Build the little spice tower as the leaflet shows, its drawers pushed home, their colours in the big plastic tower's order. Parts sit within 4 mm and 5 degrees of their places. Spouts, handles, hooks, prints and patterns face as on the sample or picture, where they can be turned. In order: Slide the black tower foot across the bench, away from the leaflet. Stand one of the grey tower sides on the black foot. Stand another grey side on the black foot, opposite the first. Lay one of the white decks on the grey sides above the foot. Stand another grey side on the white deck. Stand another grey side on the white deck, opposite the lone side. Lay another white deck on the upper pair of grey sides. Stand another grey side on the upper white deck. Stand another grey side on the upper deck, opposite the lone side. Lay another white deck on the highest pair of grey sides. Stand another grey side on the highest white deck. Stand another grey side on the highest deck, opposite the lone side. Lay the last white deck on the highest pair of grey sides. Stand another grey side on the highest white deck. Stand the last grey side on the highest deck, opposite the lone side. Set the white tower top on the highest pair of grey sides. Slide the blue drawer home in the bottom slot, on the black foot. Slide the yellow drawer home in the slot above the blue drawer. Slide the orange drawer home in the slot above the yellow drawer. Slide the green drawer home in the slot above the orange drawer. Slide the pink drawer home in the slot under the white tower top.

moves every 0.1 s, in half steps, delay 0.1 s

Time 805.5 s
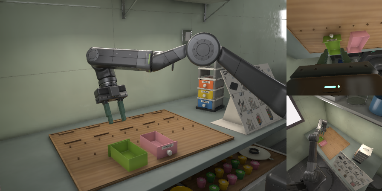C514 R477574443524589461585500552040e549510431

hold
hold
R504498501
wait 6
R501518496500498500500
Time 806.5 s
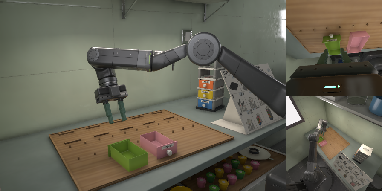C514 R477574444524589461585500552040e549510431

R500540494500496500500
R498554493500494500500
R498558490500494500500
R498558490500494500500
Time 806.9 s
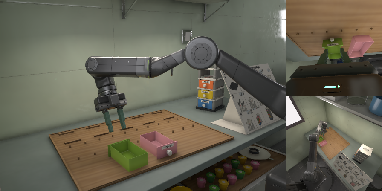C514 R477583443525589462584500555040e548513431

R500554492
R501546493501498501500
R503538494
R504532496
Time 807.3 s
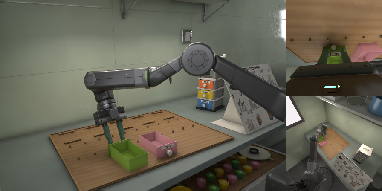C514 R476595441526589463582500557040e545517430

R506528497
R504514498
hold
hold
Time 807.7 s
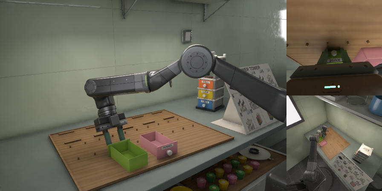C514 R476600440526589463582500557040e544519429

R503498500500500500460
hold
hold
hold
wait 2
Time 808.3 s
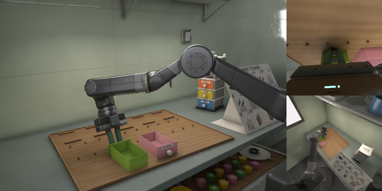C514 R476600440526589463582500557017e544519429

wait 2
R503468500
R506438503499502501500
R516420515499516501500
R528418529499532499500
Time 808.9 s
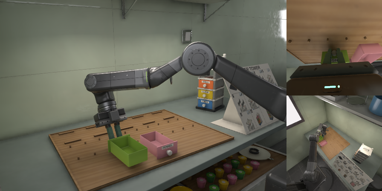C514 R477594441525589463582500557016e546515429

R537426537499548499500
R540442543500560500500
R540454545500564500500
R540462545500564500500
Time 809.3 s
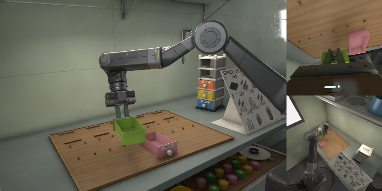C514 R483578448511589456597500525016e558499435

R538468544500564500500
R537470546500564500500
R537474546500564500500
R537476546500564500500
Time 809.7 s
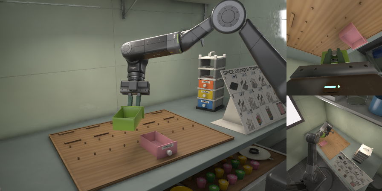C514 R491571459488589456597500475016e572485438

R537478546500564500500
R535480547500564500500
R535480547500564500500
R537482546500564500500
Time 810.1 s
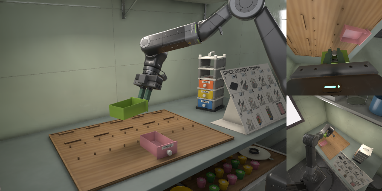C514 R499567469469589467573500431016e586475438

R537484546500564500500
R537484546501564499500
R538484547501564499500
R538486547500564500500
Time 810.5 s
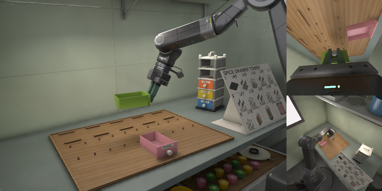C514 R507564480457589486531500405016e596469435

R540486548500564500500
R541486547500564500500
R542488545500566500500
R542488545501566501500
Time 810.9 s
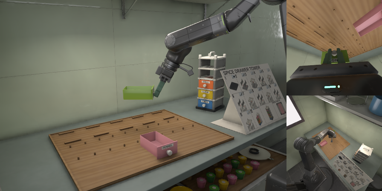C514 R515561490456589508482500402016e603465432

R542488545501564501500
R542488545500564500500
R544490547500566500500
R547490547500566500500
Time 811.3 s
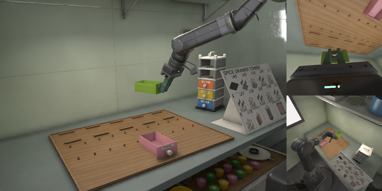C514 R524559501465589528437500423016e606463430

R550490547501566499500
R550490547501566499500
R550490547501564501500
R552490546501564501500
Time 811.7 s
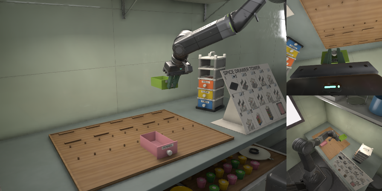C514 R535557511484589542407501463016e605464432

R555492546500566500500
R555492549500566500500
R555492549501564499500
R558494549501564499500
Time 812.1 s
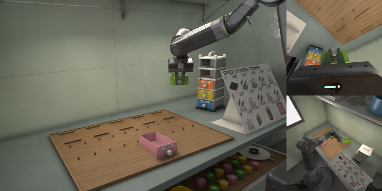C514 R546555522506589544401500513016e602466437

R561494552501562501500
R560494550501558501500
R548494540501546499500
R535496527501530499500
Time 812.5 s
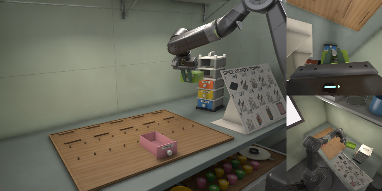C514 R559554534525589537418500557016e599471446

R519496512500516500500
R506498503
R500500500501500499500
R501498499
